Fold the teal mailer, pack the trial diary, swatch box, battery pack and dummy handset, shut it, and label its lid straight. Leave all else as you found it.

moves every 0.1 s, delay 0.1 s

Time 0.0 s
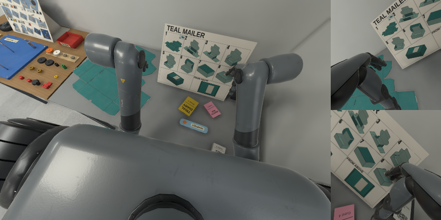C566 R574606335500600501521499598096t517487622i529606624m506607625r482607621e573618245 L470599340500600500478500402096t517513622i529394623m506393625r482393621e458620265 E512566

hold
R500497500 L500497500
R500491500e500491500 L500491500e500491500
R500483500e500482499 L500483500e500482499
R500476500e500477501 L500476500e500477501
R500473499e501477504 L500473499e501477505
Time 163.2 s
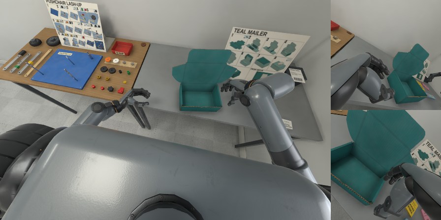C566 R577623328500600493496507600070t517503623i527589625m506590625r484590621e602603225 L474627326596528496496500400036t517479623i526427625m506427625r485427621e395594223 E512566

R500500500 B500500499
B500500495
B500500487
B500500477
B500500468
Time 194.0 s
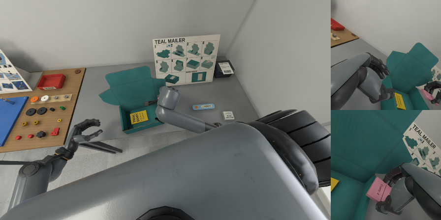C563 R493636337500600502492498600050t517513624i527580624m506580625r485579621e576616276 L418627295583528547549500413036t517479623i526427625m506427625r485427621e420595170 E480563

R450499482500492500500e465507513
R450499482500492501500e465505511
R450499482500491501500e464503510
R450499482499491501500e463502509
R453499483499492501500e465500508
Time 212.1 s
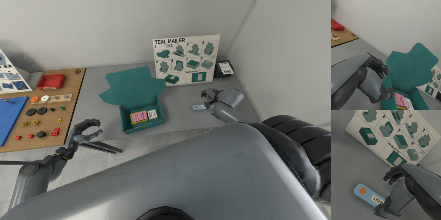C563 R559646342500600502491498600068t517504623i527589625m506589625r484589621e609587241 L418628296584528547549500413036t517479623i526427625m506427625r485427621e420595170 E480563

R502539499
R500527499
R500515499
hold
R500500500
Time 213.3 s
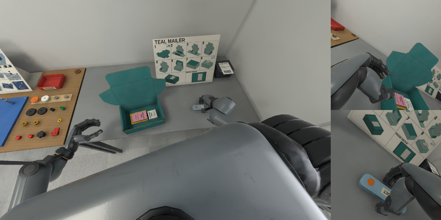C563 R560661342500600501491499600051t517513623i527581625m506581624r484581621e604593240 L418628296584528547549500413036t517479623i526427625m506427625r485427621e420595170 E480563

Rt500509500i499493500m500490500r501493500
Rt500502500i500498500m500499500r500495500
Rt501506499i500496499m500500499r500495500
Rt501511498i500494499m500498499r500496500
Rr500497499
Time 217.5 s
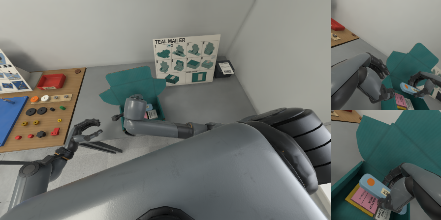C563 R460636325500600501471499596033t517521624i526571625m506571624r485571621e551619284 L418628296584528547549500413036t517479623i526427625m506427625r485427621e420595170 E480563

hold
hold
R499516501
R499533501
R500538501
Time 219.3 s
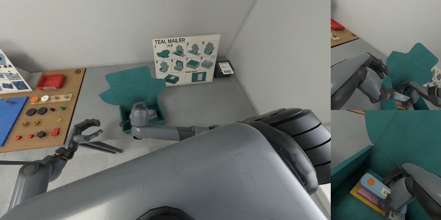C563 R459655325500600501471499596037t516519624i526573625m506573624r485572621e555620281 L418628295584528547549500413036t517479623i526427625m506427625r485427621e420595170 E480563

Rt500494500i501506500m500506500r499507500
Rt500493500i501507500m500507500r499508500
Rt500495500
hold
hold
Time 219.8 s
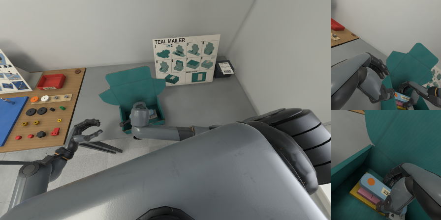C563 R459655325500600501471499596052t516512624i527580625m506581624r484581621e555620281 L418628295584528547549500413036t517479623i526427625m506427625r485427621e420595170 E480563

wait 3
R500478500t500507500i500495500m500496501r500495500 Lt500502500i500498500m500498500r500498500
R502457500499498500500
R510459501496490500500t500506500i500495500m500495500r500495500
R519473503493480500500t500501500i500499500m500499500r500496500
R526484505491473501500t501509498i500495499m500497499e536489514
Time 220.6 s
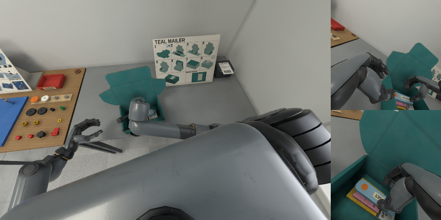C563 R461642325500600499465501594041t516519624i526576625m506577625r485576621e556619283 L418628296584528547549500413039t517481623i526425625m506425625r485425621e420595170 E480563

R528490505490471501500t500501500i500498500m500498500e540486515 L502497503500501501500
R528493505490470501500t501506499i500495500m500497500 L502484516498504504500
R527494504490470501500t500497500i500501500 L501470529496507507500
R525495504492470501500t500498500i500501500 L500463535495509508500
R524495504496470502500 L502462537494509509500
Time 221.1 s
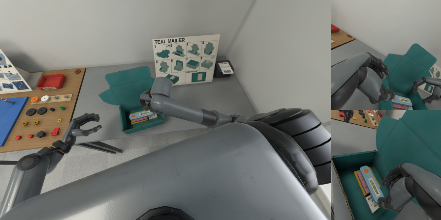C563 R475636327503598483423513562032t517524623i526571625m506573625r485574621e574612290 L418621302584534542544500410039t517481623i526425625m506425625r485425621e410593174 E480563

R521498503505472505500 L502463537495508509500
R517501501513474508500 L502465538496507507500
R514503499517476509500 L501469540497505505500
R512503499518477509500 L500475542498503504500
R512504500519478509500 L500481544
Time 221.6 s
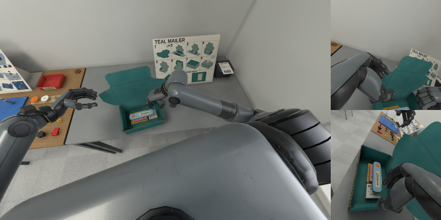C563 R486636328500600499401500516035t517521623i526573625m506573625r485574621e590602290 L419603322584548525530497405039t517481623i526425625m506425625r485425621e386586196 E480563

R512505501519478510500 L504486543
R512506501519478510500 L512492531
R512508500518479509500 L519496517
R509518499513485506500e513486494 L523499509
R505528500507492503500e503499494 L524500507
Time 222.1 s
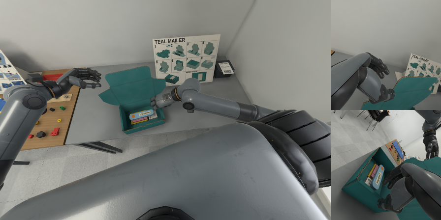C563 R491638329477593529405485473035t517521623i526573625m506573625r485574621e604591284 L424596340583550523529496404039t517481623i526425625m506425625r485425621e381587215 E480563

R502534500503496501500e497508495 L524501508
R501532501 L522501508
R500520500 L515500504
hold
R500500499 L501500499
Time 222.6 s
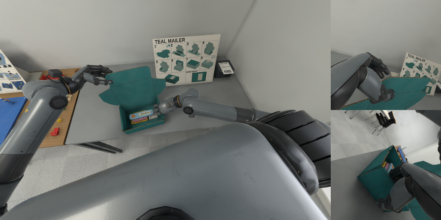C563 R492653329472590533408485465035t517521623i526573625m506573625r485574621e603593282 L436596343583550523529497404039t517481623i526425625m506425625r485425621e383591221 E480563

hold
Rt500502500i500497500m500497500r500496500 Lt500497500i500503500m500503500r500503500
R500501500t500504500i500495500m500495500r501494500 Lt500495500i500505500m500505500r500505500
R500502500t500504500i500495500m500495500r501494500 Li500505500m500505500r500505500
R500503500t500504500i500495500m500495500r501494500 Lt500496500i500505500m500505500r500505500
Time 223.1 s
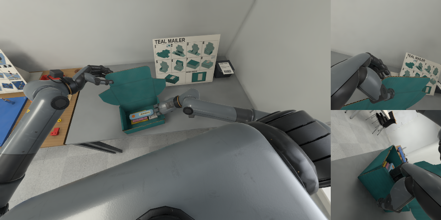C563 R492653329472590534408485465031t517523623i526570625m506570625r485570621e603593282 L436596343583550524529497404034t517479623i526428625m506428625r485427621e383591221 E480563

R500503500t500503500i500495500m500495500r501494500 Lt500497500i500505500m500505500r500505500
R500503500t500503500i500495500m500495500r501494499 Lt500497500i500505500m500505500r500505500
R500503500t500503500i499495500m500495500r501494499 Lt500497500i500505500m500506500r500505500
R500504500t500504500i499495500m500495500r500499500 Lt500496500i499505500m500505500r500505500
R501504500t500504500i499494500m500495500 Li499505500m500506500r500505500
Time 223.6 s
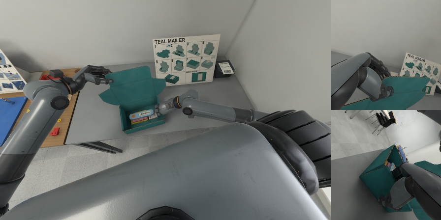C563 R492655330472590534408485465019t517528623i525563625m506563625r486562621e603594282 L436596343583550524529497404021t517474623i525436625m506436625r486435621e383591221 E480563

R502504500t500504500i500499500m500500499 Lt500496500i499506500m500506500r500505500
R502504500t500504500m500501499 Lt500496500i499506500m500506500r500505500
Rt500504500m500502500 Lt500496500i499506500m500506500r500505500
Rt500502500i500498499r500499500 Lt500496500i499506499m500506499r500505500
Rt501507498i499493498m500498500r500498499 Lt500496500r500505500
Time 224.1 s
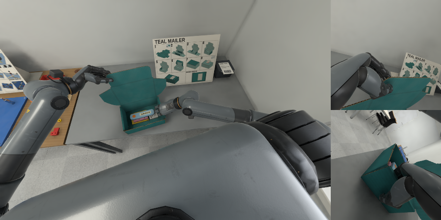C563 R493656330472590533408485465011t517534623i525561625m506561624r486562621e602594282 L436596343583550524529497404007t517468623i524444625m506445625r487443621e383591221 E480563

Rt502518493i499487496m500494498r500496499 Lt500495500i500503500m500502500
Rt503528486i498481492m500491496r500495498 Lt500499500i500501500r500504500
R499499500t504528486i499482492m500492496 Lt501487495i499507497m500503498r500505500
Rt504527487i498481492m500492497 Lt503475489i499514493m500507496
Rt504526488 Lt504467483i498519490m500510494
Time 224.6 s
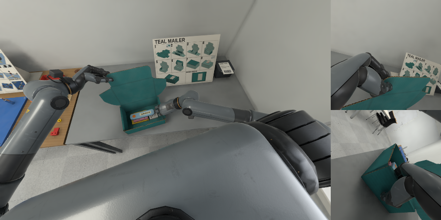C563 R492657329472590533408485465003t517538622i524558624m506559624r486559620e602594282 L436596343583550524529497404000t517464623i524448625m506449625r487450621e383591221 E480563

Rt503525489i499482493m500493497r500497499 Lt504469484r501507497
Rt503523490i499484493m500494497 Lt505469484i498519490m500510494
Rt503520492i499486495m500495498r500498499 Lt505469485m500510495
R500498499t502517493i499487495m500496498r500498500
Rt502516494i499488495r500499500
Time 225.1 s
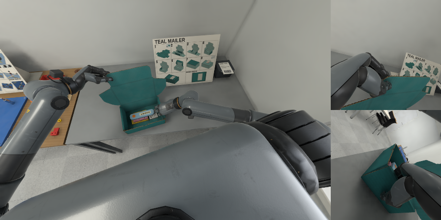C563 R492656329472590533408485465004t517537622i524557625m506558624r486559620e602594282 L436596343583550524529497404000t517463623i524449624m506450624r487451622e383591221 E480563

Rt502514495i499489496m500497499
Ri499490496r500498499
Rt502514495
L499501501505500501500
Rr500499500 L499503503514500504500
L499505504520500507500
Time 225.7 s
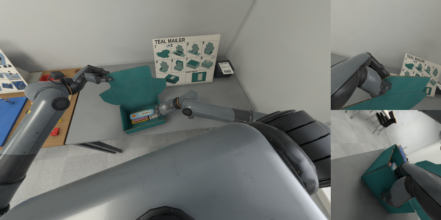C563 R492656329472590534408485465005t517537623i524557625m506558624r486559620e602594282 L435596344583550527529503404000t517463623i524449624m506450624r487453621e383592221 E480563

L498507505522500508500
Rt502516494i499488495m500495498r500498499 L498510505522500507500i498522489r500503498
L498513506522500507500
L499517506523501507500t501472486i498526487r500499500
Rt502517494 L498520507522500508500r500501500e469456515
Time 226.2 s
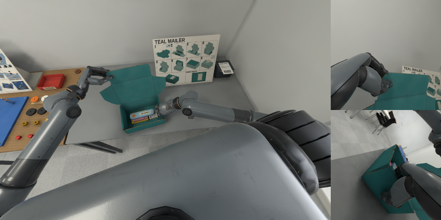C563 R492656330472590534408485465004t517537623i524557624m506558624r486559620e602594282 L435598348577544547526545415000t521459622i524444626m506451623r488457619e387596217 E480563

Ri499488496 L496525507521499508500t501472485i498525489e478466521
R500501501 L496528506522500508500e492488522
L497529504522500508500e502505521
Rt502515495 L496529504521500508500e508514520
Rt502514495i499489496m500496498 L497528504521500507500e512518521
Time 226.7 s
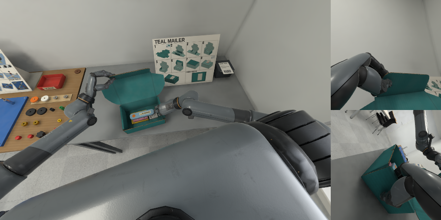C563 R492656329472590533408485465004t517537623i524557625m506558624r486559620e602594282 L433606352571530564518580443000t521458622i524444626m506449625r487453621e378584227 E480563

Rt502513496i499490496m500497498r500499500 L498528504521500507500
Rt502512496 L498530505521500507500
L497530505521501507500
Ri499491497m500497499 L498530506522501507500
Rt502513496 L498530506522500507500
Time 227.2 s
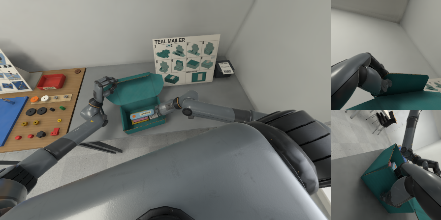C563 R492656329472590534408485465005t517536623i524557625m506558624r486559621e602594282 L432619355569510572506598480000t520459622i524444626m506449625r487453621e387595241 E480563

L499524504517500506500
L500512502
Rt501512496 L501504500501501501500t502472485i498523489r500505497
Rt501511497
Rt501510497i499492497
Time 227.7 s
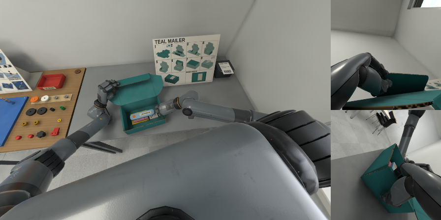C563 R492656329472590534408485465005t517536623i524557625m506558624r486559621e602594282 L431625357568499573500600501000t520459622i524445626m506449624r488454620e399601253 E480563

Rm500498499 L503497496
Rt501509497i499493497 L505488489497500500500
L506481484496501499500
L507478481496501499500
R499499501500500501500t501512496 L508479480495500499500
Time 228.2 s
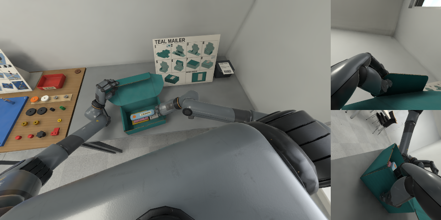C563 R493656329473590533408485465005t517535623i524557625m506558624r486559621e602594282 L433619353568501573501600497000t520459622i524445626m506449624r487454620e393599246 E480563

Rt502513496i499492497 L508482478495500498500e483488472
Rt502514495m500498499 L509485477496501498500
Rm500497499 L509486476496501499500t503471484i498521490
L509488475495501499500
Ri499491497 L509491473495501498500
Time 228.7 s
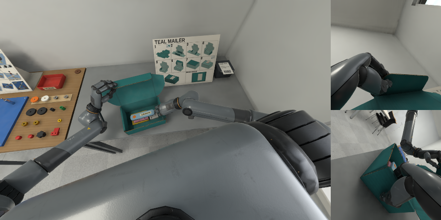C563 R492657329472590533408484465005t517536623i524557624m506558624r486559621e602594282 L436609341568505573503600491000t520459622i524446625m506449624r487452621e384593231 E480563

L509493472495501498500
L509495472495500498500
L507497478
Rt501512496i499492497 L504500489498501499500
hold
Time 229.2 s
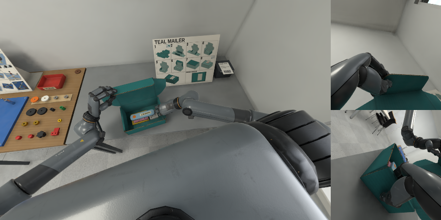C563 R492656330472590533408484465005t517536623i524556625m506558624r486559621e602594282 L440605328568508573505599485000t520460622i524446625m506449625r487452621e381587218 E480563

hold
R499498500t501509497i500494498m500499499
Rt500503499i500498499
R499497500t500499500i500501500m500501500r500501500 Lt504470484i498519491
R499497500t500499500i500502500r500502500
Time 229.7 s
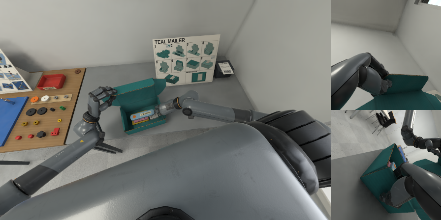C563 R492656329472590533408484465007t517534623i524557625m506558624r486559621e602594282 L440605328568508572505599485000t520460622i524446625m506449625r487452621e381587218 E480563

R500497500t500499499i500502500m500503500r500503500
Rt500499499i500503500m500503500r500503500
R501499500t500496500i501507500m500506500r500506500
R501499500t500489500i501512500m500511500r499510500
Rt500486501i501515500m500514501r499511500
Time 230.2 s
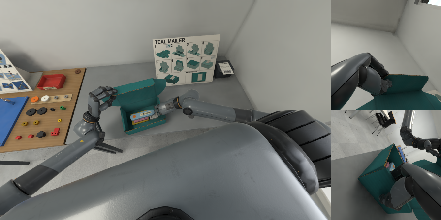C563 R492655330472590534408484465017t517530623i525563625m506563624r486565621e603594282 L440605328569508572505599485000t520460622i524446625m506449625r487452621e381587218 E480563

Rr499510500
Rt500495500
Rm500502500
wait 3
R499501500
hold
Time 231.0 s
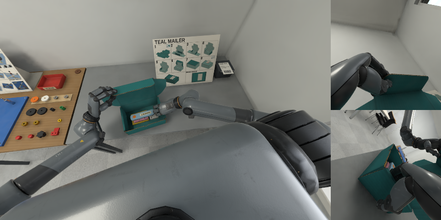C563 R492655330472590533408484465041t517518623i526576625m506576625r485576621e603593282 L440605328569508572505599485000t520460622i524446625m506449625r487452621e381587218 E480563

hold
Lt505470483r501508496
hold
R500490500t500497500i500502500m500502500r500502500
R500471501
R502460502498503501500t500498500
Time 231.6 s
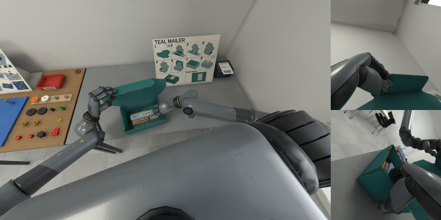C563 R492652329472590533408484465044t517517623i526577625m506577625r485577621e603593282 L440605328569508572505599485000t521460622i524446625m506449625r487452621e381587218 E480563

R505461505493508502500
R508472509488514504500e507495492
R512485513484520506500
R514494514481524506500
R515497515480525506500 Li499518492
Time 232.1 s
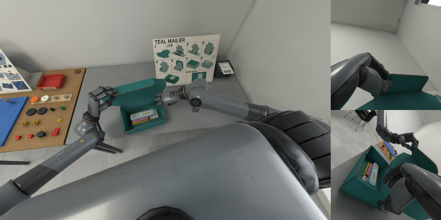C563 R497637333472593522404473492046t517516623i526578625m506578625r485578621e607588280 L440605328569508572505599485000t521460622i524446625m506449625r487452621e381587218 E480563

R515497515481524507500
R516497515481524507500
R516497515481524506500
R515497515481524506500
R515497515481524507500
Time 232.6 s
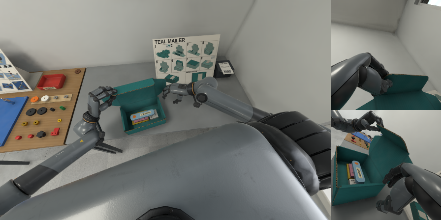C563 R505635341465594501417468546046t517516623i526578625m506578625r485578621e607592270 L440605328569508572505599485000t521459622i524446625m506449625r487452621e381587218 E480563

R516498514481524507500
R516498515481524506500
R516497515481524506500
R513496519481523510500
R508495524482520514500e485516498
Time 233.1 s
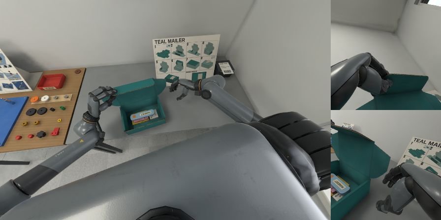C563 R513633348449585487450484585046t517516623i526578625m506578625r485578621e603598262 L440605328569508572505599485000t521459622i524446625m506449625r487452621e381587218 E480563

R503493531483516519500
R497491538485512524500
R493490541488510527500
R491490542489509528500
R485492534490508525500
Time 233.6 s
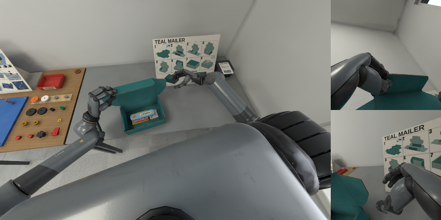C563 R511627366416551482477496597046t517516623i526578625m506578625r485578621e594606267 L440605328569508572505599485000t521459622i524446625m506449625r487452621e381587218 E480563

R477493523493506520500
R470496508496504512500
R467498496498503505500
R474499492
R487499494 Li499517492r501509495
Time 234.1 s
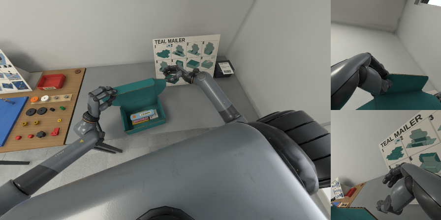C563 R497623373404526486485501599046t517516623i526578625m506578625r485578621e583613273 L440605328569508572505599485000t521459622i524446625m506449625r487452621e381587218 E480563

hold
R500501500
hold
R500500495
R501498486
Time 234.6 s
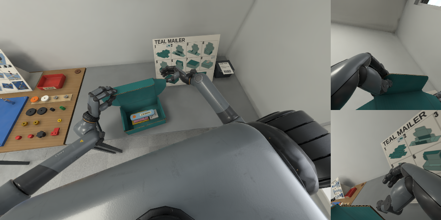C563 R496623372404526486486501599046t517516623i526578625m506578625r485578621e581614272 L440605328569508572505599485000t521459622i524445625m506449625r487452621e381587218 E480563

R502498479499499500500
R502498477
R498498477
R494498478
R491498479t500499501
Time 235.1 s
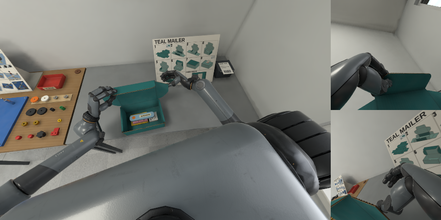C563 R496622361405526485485502599045t517516623i526578625m506578625r485578621e584613264 L440604328569508572505599485000t521459622i524445625m506448625r487452621e380587218 E480563

R488498480
R484499482500500500500 L499503500498499500500
R482499485t500498500
R479500490
R477500494t501497500 Lm500513492
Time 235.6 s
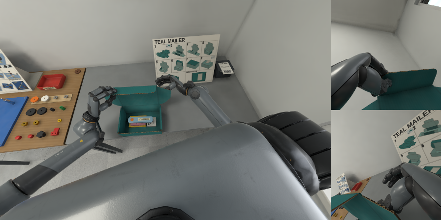C563 R488622352405526485485502599045t516516624i526578625m506578625r485578621e582614256 L440604328569508572505599485000t521458621i524445625m506448626r487453620e380587218 E480563

R481500497
hold
hold
Rt500499499
hold
hold
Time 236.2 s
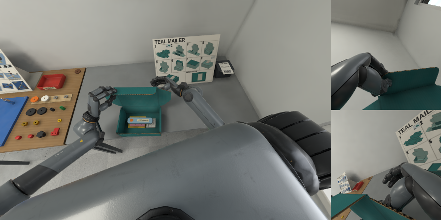C563 R482622351405526485485502599046t517515624i526578625m506578625r485578621e577617256 L440604328569508572505599484000t522458621i524444625m506447626r488454620e380587218 E480563

R510500504
R522500508500501500500 L500503500t503472485m500514491r500506497
R531501507499503501500t500501500
R538502504498505501500e515490486
R544502500498507502500
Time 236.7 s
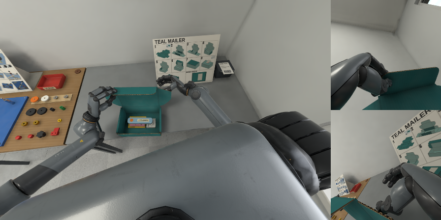C563 R492622353404525488488503599047t517514623i526578625m506578625r485578621e583614255 L440605328569508572505599484000t522458621i524444625m506447625r488454620e381587218 E480563

R548502496497509502500
R546502488497509502500
R539501480497508502500
R518501470498504502500
R498501465 Li499518493m500515491
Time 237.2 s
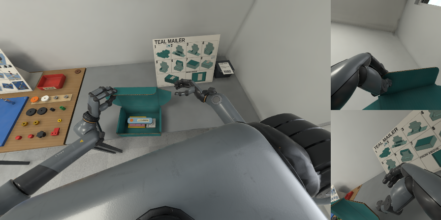C563 R515623347402522501503508600046t517515623i526578625m506578625r485578621e590606239 L440605328569508572505599485000t522458621i524444625m506447625r487454620e380587218 E480563

R483500476
R474500491
R471500499
R473500501 L500503501
R483500500
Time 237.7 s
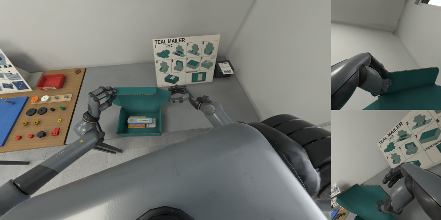C563 R504623339402521501503508600046t517515623i526578625m506578625r485578621e586605230 L440605328569508572505599484000t522458621i524444626m506447626r487454620e381587218 E480563

Lt502473485m500516490r500505497
hold
hold
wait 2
R499500500t500505501i500495500m500494500r500495500
R499500501
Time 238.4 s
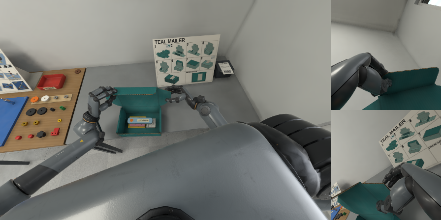C563 R502623339402521501503508600046t517515623i526578625m506578625r485578621e582607230 L440605328569508572505599484000t521458621i524444626m506447626r487454620e381587218 E480563

R499500501i500495500m500494500r500495500
Rt500505500i500495500m500494500r500495500
Rt499505500i500495500m500494500r500495500
Rt499505500i500495500m500494500r500495500 Lm500517489
Rt500506500i500495500m500494500r500495500
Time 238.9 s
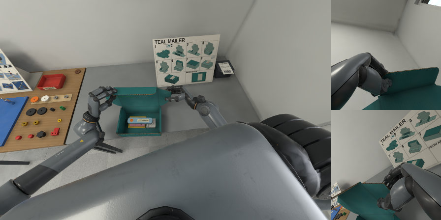C563 R501623339402521501503508600030t517522624i526570625m506568625r485570621e582608230 L440605328569508572505599484000t521458621i524444626m506447626r487454620e381587218 E480563

Rt500506500i500495500m500494500r500495500
Rt500506500i500495500m500494500r500495500
Rt500506500i500495500m500494500r500495500
Rt500506500i500495500m500494500r500495500
Rt500506500i500495500m500494500r500495500
